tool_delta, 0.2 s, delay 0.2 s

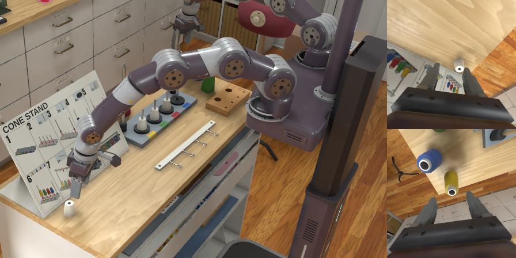R 45 1054 2060, -13 98 12, -66 1 -75, 70. L -235 1119 1215, -16 99 4, -23 0 -97, 56. Base. Camera 1188, 5 59 81, 100 -9 0

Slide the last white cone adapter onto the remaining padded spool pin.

R500500500500500500500 L486534504498499497500 B500500500
